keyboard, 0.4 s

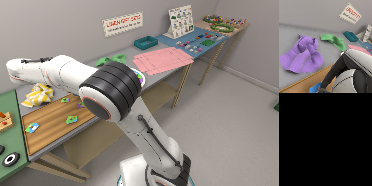R -391 510 496, 2 100 6, 32 -7 95, 0, tips 22 51 176, 23 79 178, 9 62 96, -14 58 86, -30 57 77. Base. Camera 583, 0 74 68, 100 0 0

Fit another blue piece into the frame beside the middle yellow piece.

> d77 r11 w50 q13 middle 0 0 -3 ring -1 1 -3 little -1 1 -3
